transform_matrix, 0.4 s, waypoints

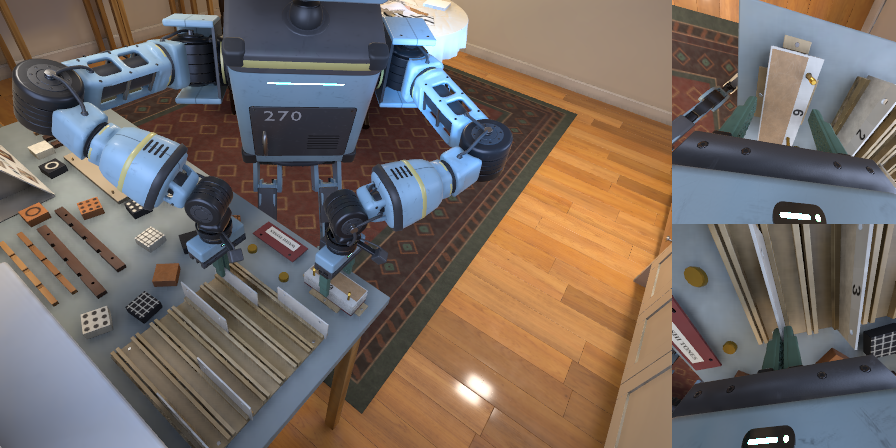R 432 -196 47, -1 0 -100, 70 -71 -1, 3. L 471 56 42, 0 0 -100, 70 -72 0, 73. Base. Camera 993 -70 767, -69 14 -71, 12 99 8
right matrix: 0.711 0.703 -0.011 0.432 0.703 -0.711 -0.004 -0.196 -0.011 -0.005 -1.000 0.047; gripper: 0.003
left matrix: 0.715 0.699 0.000 0.471 0.699 -0.715 -0.002 0.056 -0.001 0.002 -1.000 0.042; gripper: 0.073
base: 0.000 0.000 0.000

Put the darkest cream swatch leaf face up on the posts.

right matrix: 0.711 0.703 -0.014 0.432 0.703 -0.711 0.000 -0.196 -0.010 -0.010 -1.000 0.057; gripper: 0.000
left matrix: 0.715 0.699 0.008 0.471 0.699 -0.715 -0.013 0.055 -0.004 0.015 -1.000 0.054
